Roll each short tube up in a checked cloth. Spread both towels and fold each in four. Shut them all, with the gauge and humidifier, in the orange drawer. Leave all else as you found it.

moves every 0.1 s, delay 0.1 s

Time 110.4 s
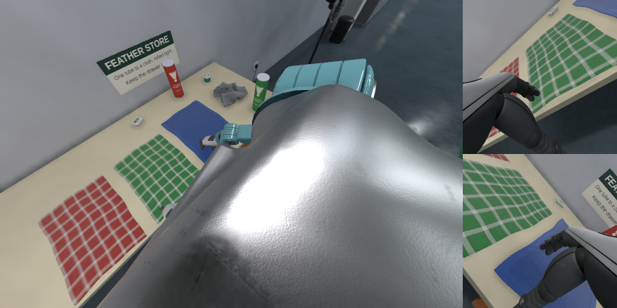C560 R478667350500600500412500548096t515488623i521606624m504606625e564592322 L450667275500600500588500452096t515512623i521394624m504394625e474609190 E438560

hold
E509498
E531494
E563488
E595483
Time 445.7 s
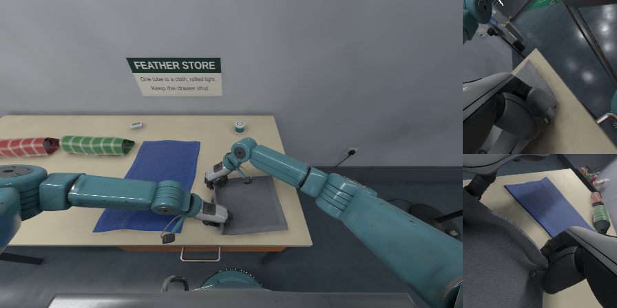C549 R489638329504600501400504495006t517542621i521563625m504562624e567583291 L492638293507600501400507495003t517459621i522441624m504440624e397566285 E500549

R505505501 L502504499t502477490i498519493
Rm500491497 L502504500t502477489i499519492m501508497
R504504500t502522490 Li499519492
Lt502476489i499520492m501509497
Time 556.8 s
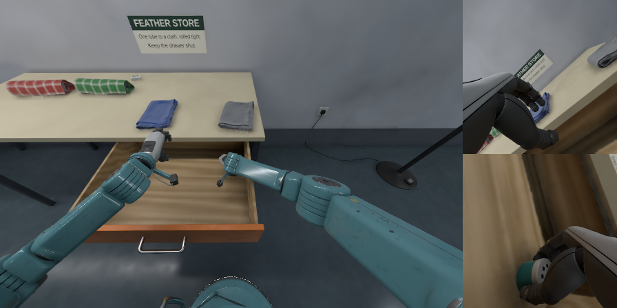C549 R500654362526595516447500585044t515513624i521571625m504574626e552582289 L446597344496581559505559419046t515484624i521422625m504422625e395593250 E500549

hold
hold
hold
hold
hold
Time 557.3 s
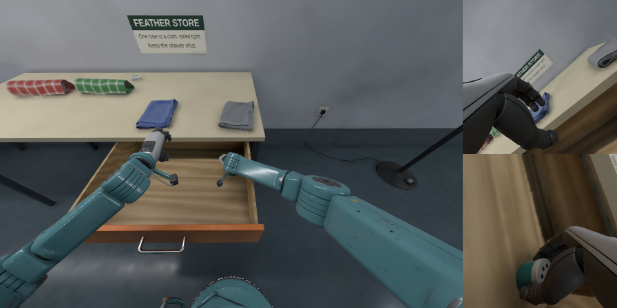C549 R500654362526595516447500585044t515513624i521571625m504574626e553582289 L446597344496581559505559419046t515484624i521422625m504422625e395593250 E500549

R501500499t500513499i500494499m500494498
R501500499501500500500t500504500i500498500m500498500
Rt500499500i500501500m500501500
hold
Ri500501500m500501500
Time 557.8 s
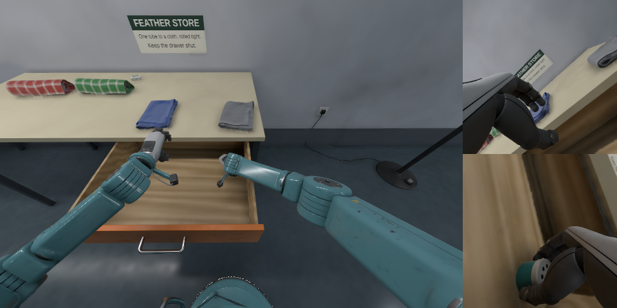C549 R500654361526595517447500585046t515512625i522571626m504574626e553582289 L446597344496581559505559419046t515484624i521422625m504422625e395593250 E500549

Rt500499500i500502500m500501500
Rt500496500i500506500m500506500
Rt500490500i500514500m500511500
Rt500494500
Rt500499500
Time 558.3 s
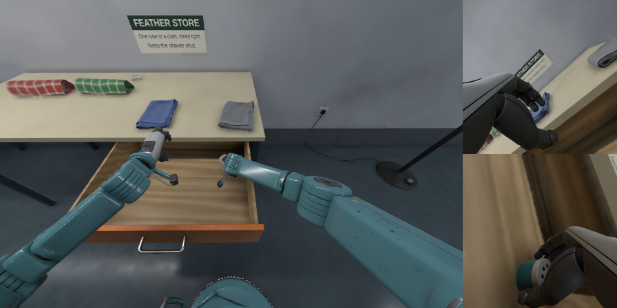C549 R501654361526595517447500585063t515505625i522582626m504583626e553582289 L446597344496581559505559419046t515484624i521422625m504422625e395593250 E500549

Rt500503500
Rt500499500i499504500m500504500
hold
Rt500498500
hold
Rt500498500i500502500m501502500
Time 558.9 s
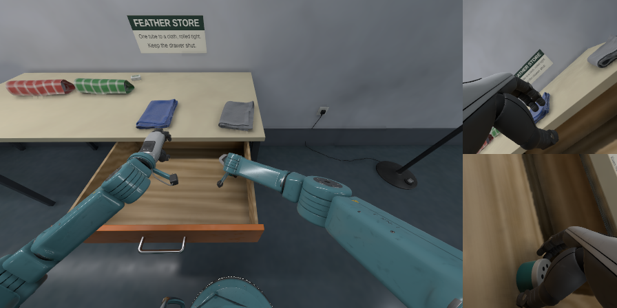C549 R500654361526595517447500585071t515504625i521590626m504590626e553582289 L446597344496581559505559419046t515484624i521422625m504422625e395593250 E500549

R500499500
R499497500t500498500i500502500m500502500
R498493499
R497489498t500498500i500502500m500502500
R496484498t500499500
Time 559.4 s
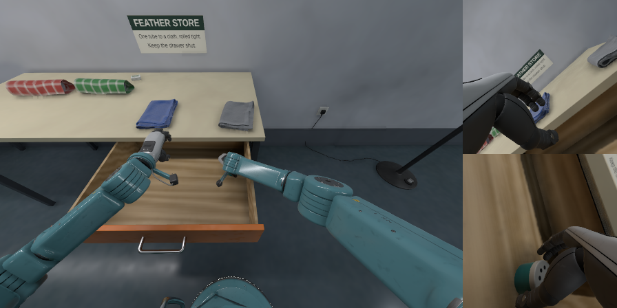C549 R500652361526595517447500585075t515502625i521592626m504592626e554582289 L446597344496581559505559419046t515484624i521422625m504422625e395593250 E500549

R495481497
R494479496
R494477495
R493475493
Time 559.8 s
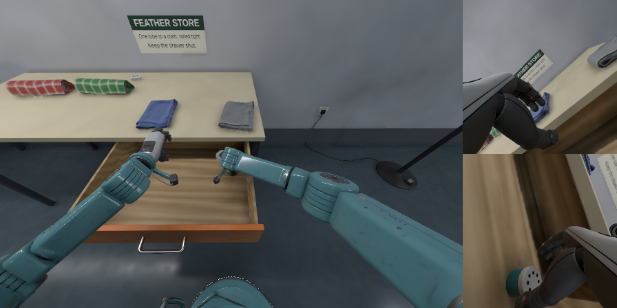C549 R498643359526595517447499585078t515501625i521593626m504593626e556580290 L446597344496581559505559419046t515484624i521422625m504422625e395593250 E500549

R492472491
R491469490
R492469490e504489507
R495480493
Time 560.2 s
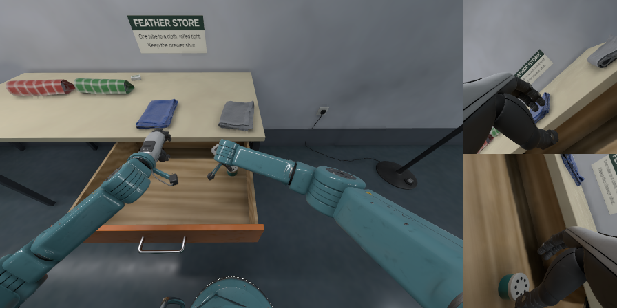C549 R494631356526595517447499585078t515501625i521593626m504593626e559578292 L446597344496581559505559419046t515484624i521422625m504422625e395593250 E500549

R498493497
hold
hold
hold
R501490498499501501500t500501500i500499500m500499500 L500499503498500500500m500501500
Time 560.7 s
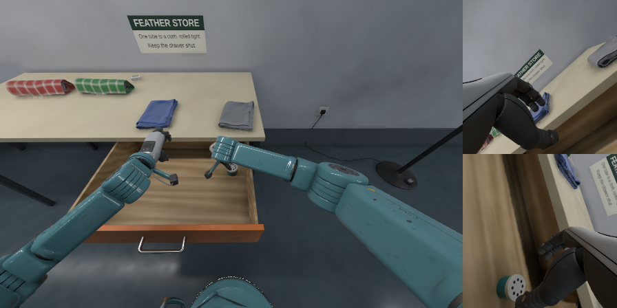C549 R493628354526595517447500585078t515501625i521593626m504593626e559576294 L446597344496581558505559419046t515484624i521422625m504422625e395593250 E500549

R504478496499503502500t500504500 L501498506497500500500t500499500i500501500
R507467495499505503500t501514500i500492500m500495499 L501497509495500500500
R510462495498507503500t500503500i500497500 L501496512494500500500
R513462496497507503500t500501500i500497500m500496500 L502496514493501499500t500496500i500503500m500502500
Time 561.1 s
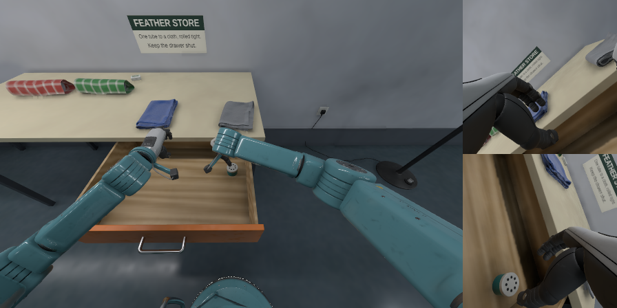C549 R495617352524596514451499587066t516509625i521589626m504590625e562574295 L446596347496584554505554416045t515483624i521423625m504423625e396593253 E500549

R515466498497507503500t500505500i500497500m500497500 L503497515493501499500t500499500i500502500
R517473500498507504500t501518499i500490500m500495500e514489504 L502497517493500500500t500495500i500503500m500502500
R518480501498508504500t500502500i500498500 L502498518493500500500t500501500i500501500
R520485503499509504500t500498500i500500499m500498500 L503499519492501499500t500501500
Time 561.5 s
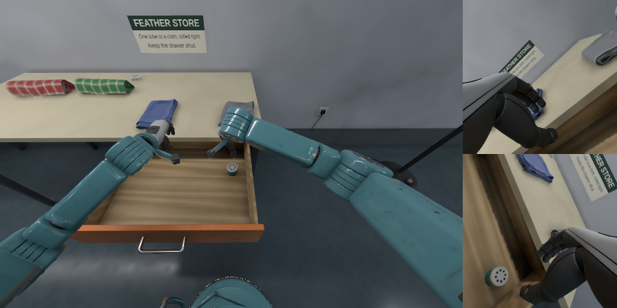C549 R502604352520598509461500592051t516518625i521582626m504585625e568570297 L447595354497589545505545411039t515480624i521426625m504425625e399590262 E500549

R523489506499510504500i500499499m500497500 L503499520491501499500t500501500
R526492510499511504500i500497500 L503499522490501500500
R528492514499512504500t500502499 L503499523490502500500i500501500
R531492519500512504500i500498500 L503500524491502500500i499500500m500501500
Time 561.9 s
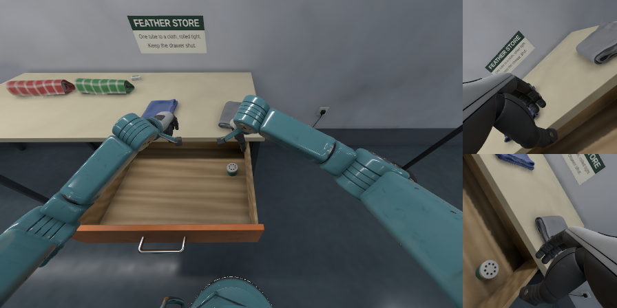C549 R512600355514599505475499597054t516513625i521581625m504582625e574568296 L448596362498595532504532405040t515481624i521426625m504425625e404587272 E500549

R534493523500511505500t500511499i500493500m500497500 L504499525491501500500i500501500
R537495527500511505500t499502500i500496500m500495500 L504499526490501500500t500499500
R540495530500511504500t500507500i500495500m500497500e514491500 L505499528490501500500t501500500
R542495533500511504500t500499500i500499500 L505500529491501499500t500496500i500503500m500502500
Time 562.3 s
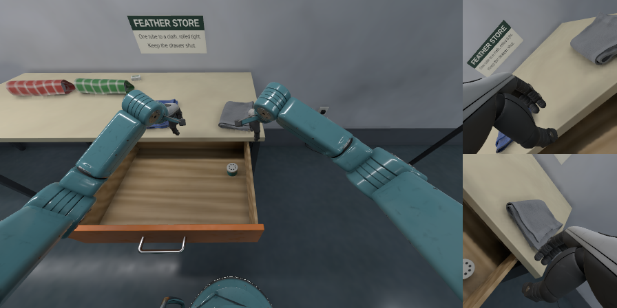C549 R526597365508600502492498600043t515519624i521576625m504578625e580567296 L450595372499598518502518402039t515481624i521427625m504426625e411581283 E500549

R544496535500511504500m500499500 L505499529491501499500t500500501i500501500m500501500
R541498534500511504500t500506499i500494499m500496499 L504500528492501500500t500499500
R537499531500509504500t500501500i500498500m500498500 L503500525493501500500i500499500
R528499524500507503500 L502500519495501500500i500499500
